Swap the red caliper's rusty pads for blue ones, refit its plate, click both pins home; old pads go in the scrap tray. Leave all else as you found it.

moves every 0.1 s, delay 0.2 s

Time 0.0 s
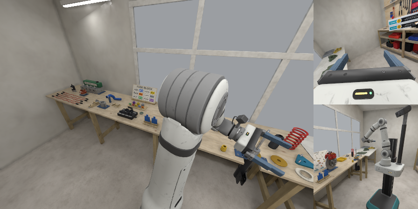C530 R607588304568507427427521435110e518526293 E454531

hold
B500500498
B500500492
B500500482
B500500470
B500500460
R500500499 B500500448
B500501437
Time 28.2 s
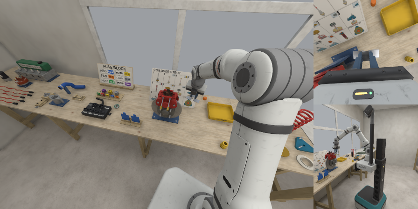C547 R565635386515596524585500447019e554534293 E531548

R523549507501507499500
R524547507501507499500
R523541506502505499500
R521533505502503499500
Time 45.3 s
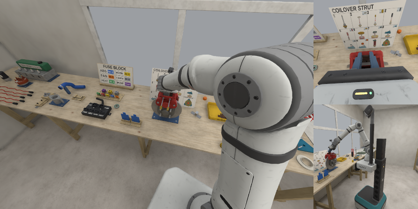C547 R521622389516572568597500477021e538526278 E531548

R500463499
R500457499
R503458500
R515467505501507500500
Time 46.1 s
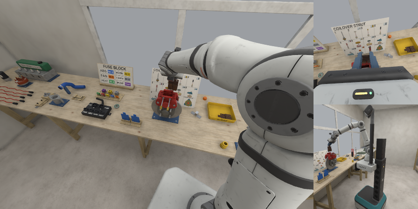C547 R530598391525571566593500464021e542523270 E531548

R554506510503518499500
R553510509502518498500
R552513508501518498500
R551517506501518499500
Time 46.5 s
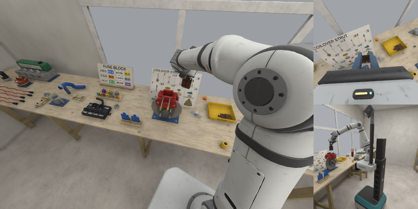C547 R553599397543569559581500441021e544525276 E531548

R550519505502519499500
R550522504502519498500
R549524503501518498500
R548526502501518498500
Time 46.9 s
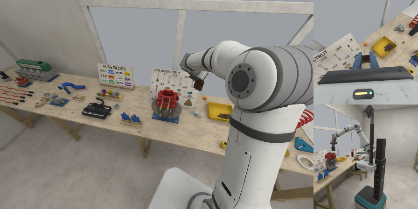C547 R576607400559567546561500421021e547530287 E531548

R546528501501519498500
R545529501501519498500
R544530501501518498500
R544531500500518498500
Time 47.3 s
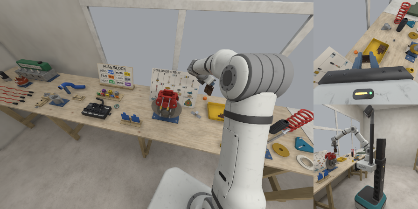C547 R597619401571564528537500407021e553538300 E531548

R544531500500518498500
R543532501501518498500
R543532501501517498500
R543532501500516498500
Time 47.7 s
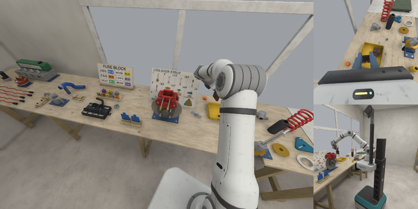C547 R616633401578562508510500401021e560551313 E531548

R542531501500515498500
R537527502500512498500
R531522502500509498500
R522515501500506499500
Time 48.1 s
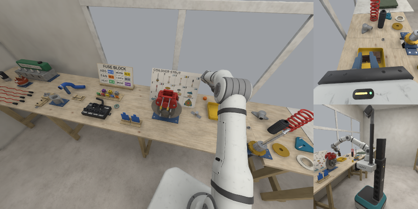C547 R635647402579560489486500401021e570570325 E531548

R514509501500504500500
R507504501
R503502500500500499500
hold
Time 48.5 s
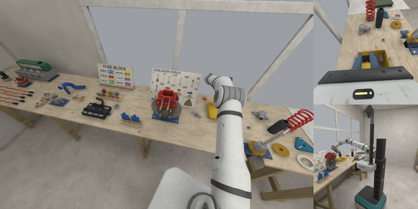C547 R643653403578560482477500403021e576583330 E531548

hold
hold
hold
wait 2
R500498500
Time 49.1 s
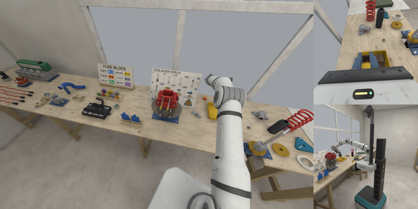C547 R644654403579559482477500403021e576584330 E531548

hold
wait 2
R501503499500500499507
R504508499499500497500
R508515499499500495500
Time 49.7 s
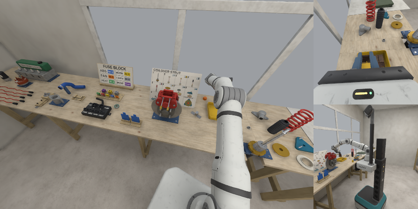C547 R644654403579559482477500403021e576584330 E531548

R511522499499500494500
R512525498498500493500
R512526498498500493500
R510522498499500495500
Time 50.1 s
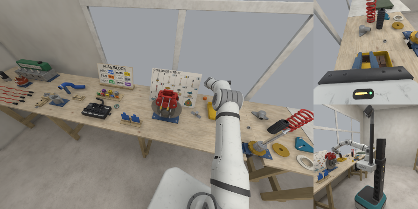C547 R647660403582554481477500403022e577590332 E531548

R507516498
R498512500501500503500
R489512502502500507500
R483517504502500511500
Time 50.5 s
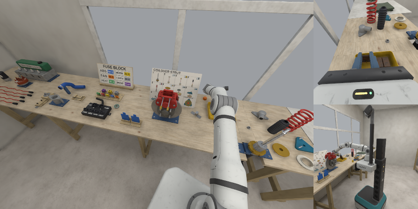C547 R652670402586548480477500403022e579600334 E531548

R481520504503500513500
R481523504504500515500
R482522504503500515500
R485523503503500514500
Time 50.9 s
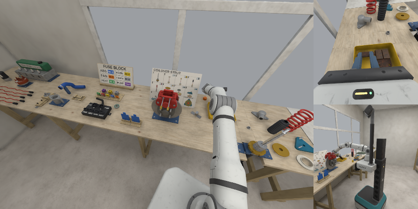C547 R646675404579559482477500403022e578599334 E531548

R487524503503500514500
R491523502503500513500
R494520501503500511510
R497512500502500506506
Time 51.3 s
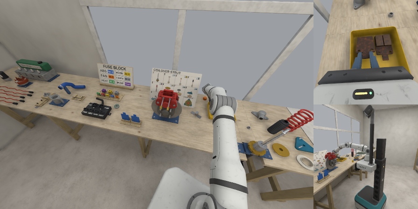C547 R639684405567573484477500403022e579600334 E531548

hold
R499500500500500501500
hold
hold
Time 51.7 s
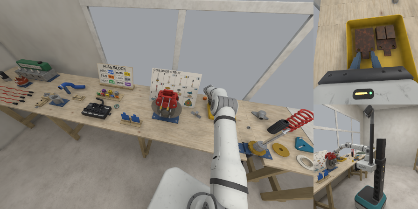C547 R637691405558581487477500403032e580601334 E531548

hold
hold
R498494500
R496486501
R493475501
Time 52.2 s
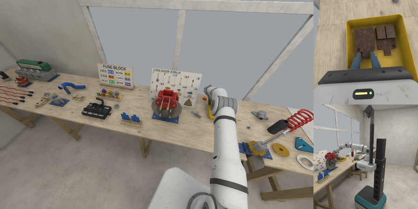C547 R637691405557581487477500403028e580601334 E531548

R488468501500498500500
R477466500500494500500
R466466498500491499500
R458465496500490499500
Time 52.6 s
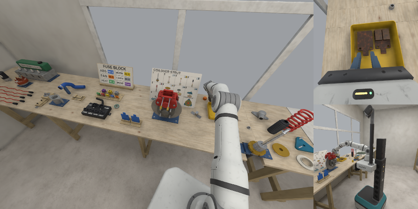C547 R633680406557581488479500402028e578593333 E531548

R454465495499490499500
R452466494499490500500
R452466494500490500500
R452466494500490499500
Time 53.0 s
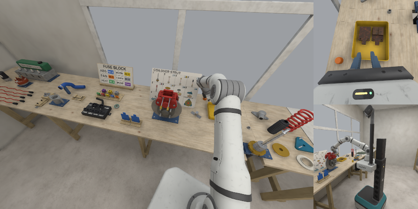C547 R614665404560580497495500400028e568573328 E531548

R452467494500490499500
R452467494500490500500
R452467494500489500508
R451468494499489499500
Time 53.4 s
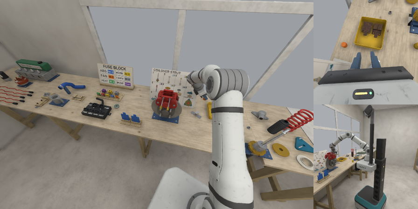C547 R596652402561579506509500400028e556558319 E531548

R451469494499489499500
R451469494500488499500
R450470493501488499500
R449471492501488499500
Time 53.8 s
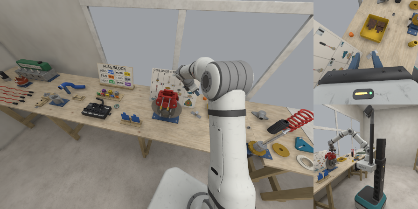C547 R572636399560579517527500404036e546547309 E531548

R448473492500487499500
R448476492500486499500
R447478491500486499500
R446482490501485499500
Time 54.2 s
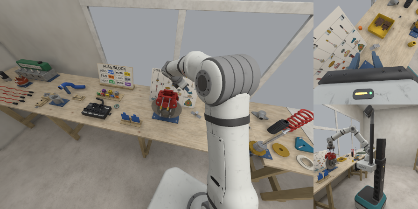C547 R549624395557577529546500411036e538539299 E531548

R445486490501485499500
R444491489501485499500
R444497488501484499500
R444503488501484499500
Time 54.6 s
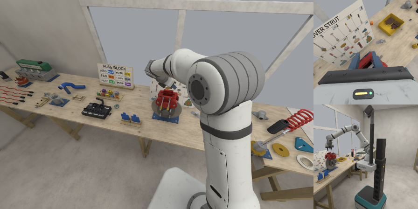C547 R525616391550576542564500423036e531534290 E531548

R444508487501485499500
R445515487501486500500
R447519487501486500500
R449524486501487500500
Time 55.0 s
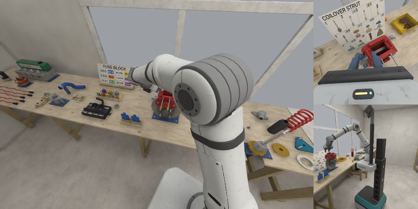C547 R501619385540574554580500441036e523533285 E531548

R451528486501489499500
R452531487501490500500
R453533487501490500500
R454535486501491500500
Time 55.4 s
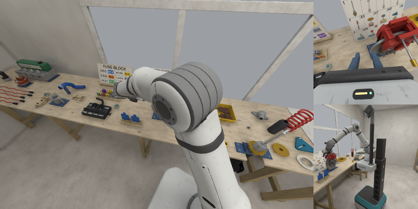C547 R479630379530573562590500456036e514537284 E531548

R455536486501492500500
R456537487500493500500
R458537487500494500500
R462534488501495501500
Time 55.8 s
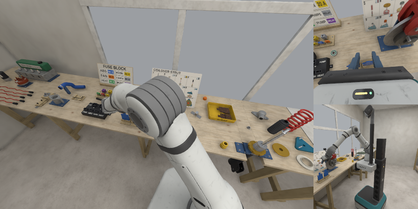C547 R459645373522572566595500468036e502545286 E531548

R467529490501496501500
R475523492500497500500
R481517494500497500500
R489510496
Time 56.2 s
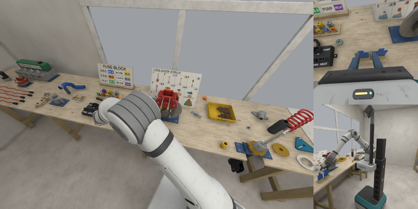C547 R444658369518571568597500474036e490555287 E531548

R495505498
R498501500
hold
hold
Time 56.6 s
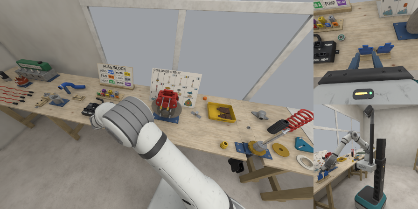C547 R438663367517571568597500476036e485560287 E531548

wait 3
R501500500
hold
hold
R500500500
hold
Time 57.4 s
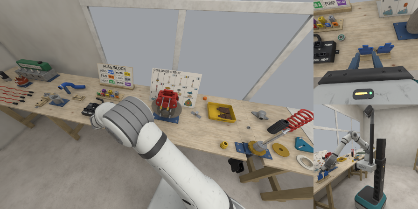C547 R439663367516571568597500476036e485560287 E531548

R501502503
R503504508499500500500
R505507514
R507509518499499500500
R507510519499500500500
R504508516499500501500
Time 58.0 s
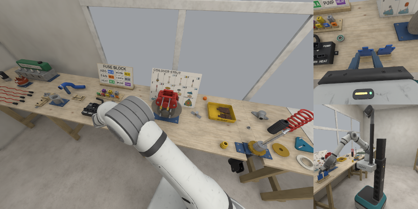C547 R439664370516572568597500476036e486561289 E531548

R502506511
R502503506
R501501503
hold
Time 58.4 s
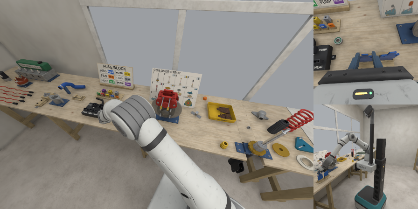C547 R442669377516573566597500477036e487565294 E531548

R500500500499500500500
R500500500499500500464
hold
hold
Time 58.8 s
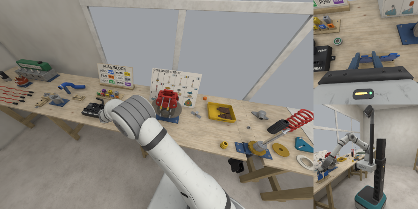C547 R442669378516573566597500477036e487565294 E531548

hold
hold
hold
hold
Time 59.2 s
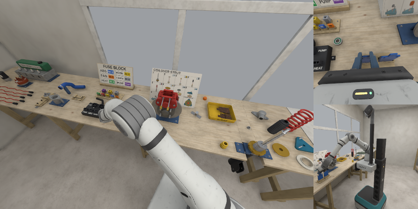C547 R442669378515573566597500477022e487565294 E531548

hold
R501496500
R501490500
R501479501
R502470501
R505464502
